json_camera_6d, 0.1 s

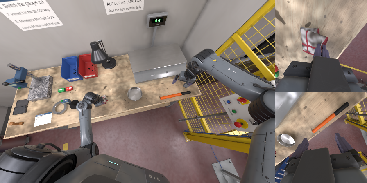R 329 -60 704, 0 36 93, 96 26 -10, 94. L -338 106 857, -3 31 95, 38 88 -27, 7. Base. Camera 902, 0 -36 -93
{"right": {"position": [0.329, -0.060, 0.704], "rotation": [0.275, -0.896, 0.349, 0.961, 0.256, -0.100], "gripper": 0.094}, "left": {"position": [-0.338, 0.106, 0.857], "rotation": [0.923, -0.357, 0.142, 0.383, 0.883, -0.271], "gripper": 0.007}, "base": [0.000, 0.000, 0.000]}

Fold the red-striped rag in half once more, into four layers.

{"right": {"position": [0.329, -0.060, 0.704], "rotation": [0.275, -0.896, 0.349, 0.961, 0.257, -0.100], "gripper": 0.094}, "left": {"position": [-0.339, 0.101, 0.853], "rotation": [0.923, -0.358, 0.140, 0.383, 0.881, -0.278], "gripper": 0.007}, "base": [0.000, 0.000, 0.000]}
